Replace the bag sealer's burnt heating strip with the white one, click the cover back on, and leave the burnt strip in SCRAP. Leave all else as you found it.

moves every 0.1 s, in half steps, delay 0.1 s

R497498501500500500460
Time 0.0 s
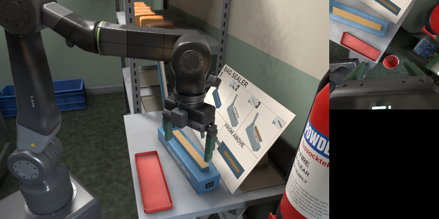C529 R511595370500600500574500433110e424515394

R500502509500494500460
R501506521500486500460
R503510535500476500460
R504514546500468500464
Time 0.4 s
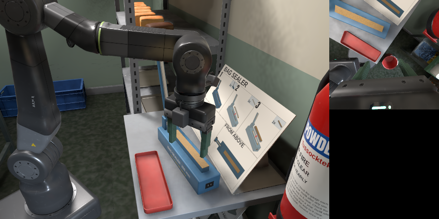C529 R511596373500600500578500438072e424515394

R507516555500464500500
R507518555501462498500
R507518555501462498500
R507518555500462500500
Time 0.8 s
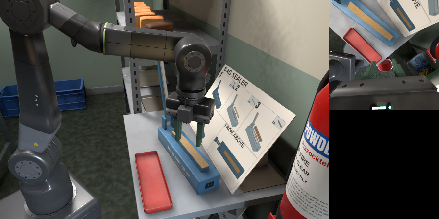C529 R513600384500600500592500461046e425516397

R507516555500462500500
R507516555500462500500
R507516555500462500500
R507518555500462500500
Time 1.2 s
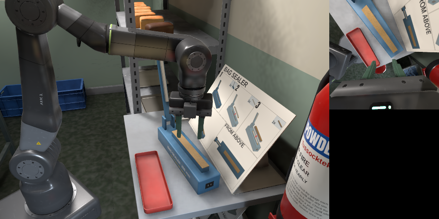C529 R515603395500600500599500488046e427516399

R506518552501462498500
R506516552501462498500
R507516555500462500500
R507518555500462500500
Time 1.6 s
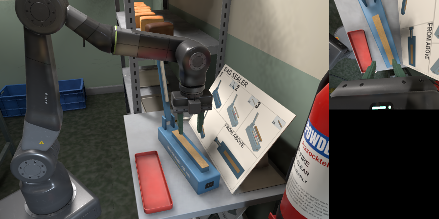C529 R517607406500600499599500517046e429517403

R506516547502468501500
R504512538502474501500
R502506523501482498500
hold
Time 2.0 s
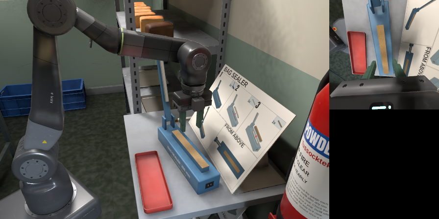C529 R518611416500600500592501538046e433518406

R497498501
hold
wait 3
R496496500
hold
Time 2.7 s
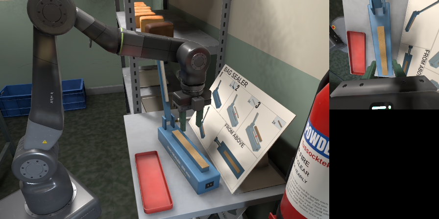C529 R518611416500600500592500540046e432518406

hold
hold
R499518497
R499540497
R497562492
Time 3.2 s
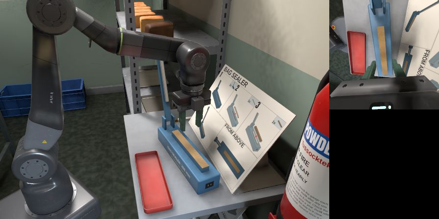C529 R518612416501600500592499540046e432518406

R496574489
R497570492
R497560496500500500500
R498544499
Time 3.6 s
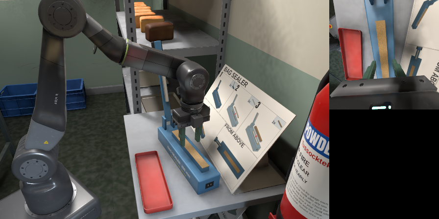C529 R518626414500600500592500540046e438520408

R498532499
R498516499
hold
hold
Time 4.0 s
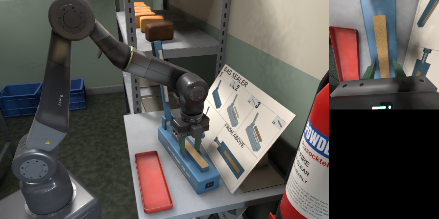C529 R518634414500600500592500540046e442522409

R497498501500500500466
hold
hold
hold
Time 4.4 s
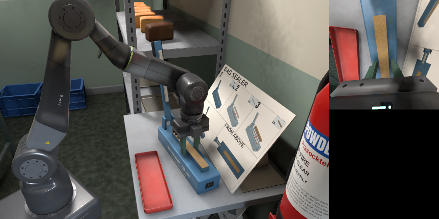C529 R518634414500600500592500540028e442522409

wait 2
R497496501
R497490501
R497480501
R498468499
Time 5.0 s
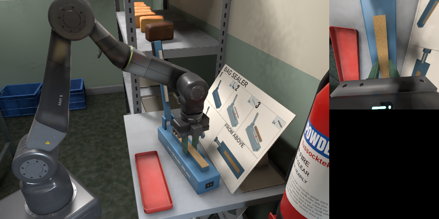C529 R518633414500600500592500540025e442522409

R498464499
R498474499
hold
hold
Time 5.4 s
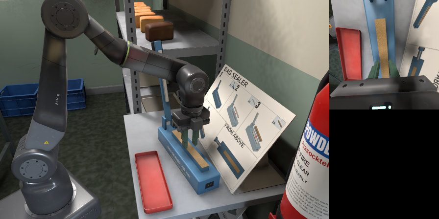C529 R518627414500600500592500540020e439521408

hold
hold
hold
R498498499500500500528
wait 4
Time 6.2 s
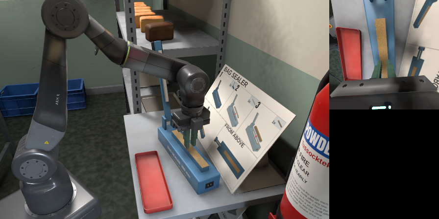C529 R518627414500600500592500540025e439521408

hold
hold
R497508501
R497524501
R497532501
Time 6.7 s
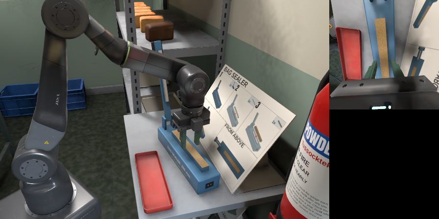C529 R518628414500600500592500540040e439521408

R497530501
R498518499
R498506499
hold
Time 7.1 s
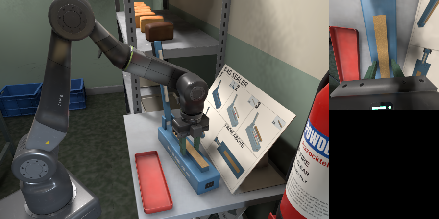C529 R518634414500600500592500540040e442522409

R497498501500500500472
hold
hold
hold
hold
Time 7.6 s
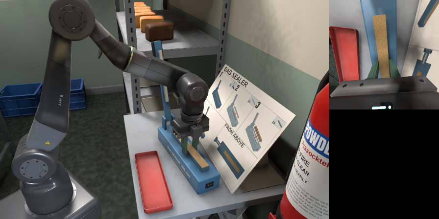C529 R518634414500600500592500540025e442522409

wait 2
R498490499
R498480499
R498468499
R499464502
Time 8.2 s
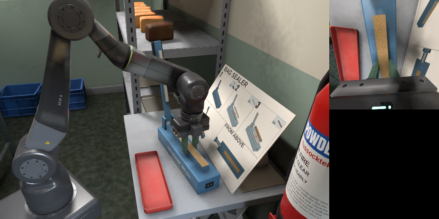C529 R518632414500600500592500540025e441522408

R497476501
R497492501
R498498499
hold
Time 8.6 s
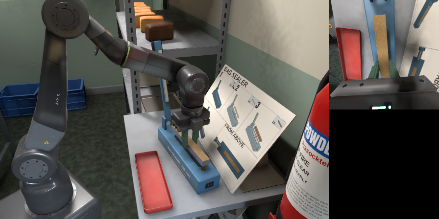C529 R518628414500600500592500540025e439521408

R496494500
R487478503
R472460506
R444454515501502498500
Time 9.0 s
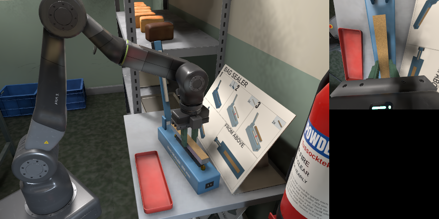C529 R517625415500600500592500540025e438520408

R419464525500506500500
R409484536500506500500
R410504547500506500500
R415520556500508500500
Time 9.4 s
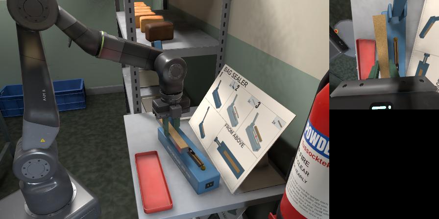C529 R500619421501600500593499537025e423515405

R421530561502508501500
R428536565501508503500
R434538570501508503500
R443542575502508501500
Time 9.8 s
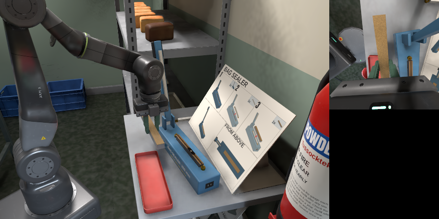C529 R484626434500600499595500531025e414514406

R452546579502508501500
R460554581500508500500
R468560575500506500500
R476562557502506501500
